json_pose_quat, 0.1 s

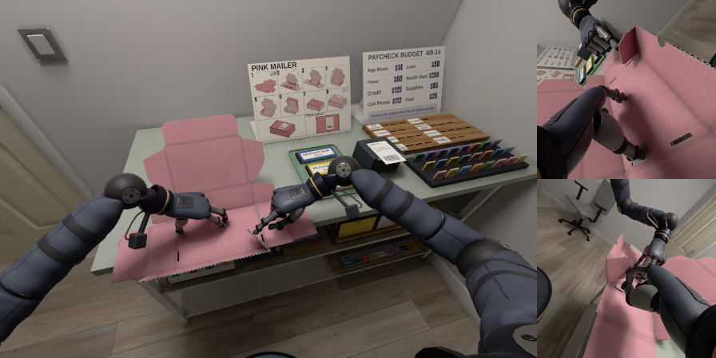R 443 -105 831, -1 32 -95, -3 95 32, 0, tips 33 78 94, 30 110 121, 5 41 64, -10 37 59, -22 38 54. L 494 95 814, 16 -2 -99, -4 100 -3, 96, tips 15 11 122, 23 -102 125, 7 -106 125, -10 -40 66, -22 -39 60. Base. Head -12 45. Camera 127 -16 1331, 70 -14 -70, -20 -98 0
{"right": {"position": [0.443, -0.105, 0.831], "rotation": [0.003, 0.017, -0.987, -0.161], "gripper": 0.000, "thumb": [0.033, 0.078, 0.094], "index": [0.030, 0.110, 0.121], "middle": [0.005, 0.041, 0.064], "ring": [-0.010, 0.037, 0.059], "little": [-0.022, 0.038, 0.054]}, "left": {"position": [0.494, 0.095, 0.814], "rotation": [0.079, -0.022, 0.997, -0.013], "gripper": 0.096, "thumb": [0.015, 0.011, 0.122], "index": [0.023, -0.102, 0.125], "middle": [0.007, -0.106, 0.125], "ring": [-0.010, -0.040, 0.066], "little": [-0.022, -0.039, 0.060]}, "base": [0.000, 0.000, 0.000], "head": [-0.201, 0.779]}

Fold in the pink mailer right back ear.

{"right": {"position": [0.464, -0.146, 0.838], "rotation": [0.001, 0.009, -0.989, -0.149], "index": [0.028, 0.110, 0.121], "middle": [0.005, 0.040, 0.064], "little": [-0.021, 0.038, 0.055]}, "left": {"position": [0.493, 0.097, 0.797], "rotation": [0.073, -0.022, 0.997, 0.013], "gripper": 0.085, "thumb": [0.018, 0.008, 0.123], "index": [0.025, -0.090, 0.128], "middle": [0.006, -0.104, 0.126], "little": [-0.021, -0.038, 0.059]}}
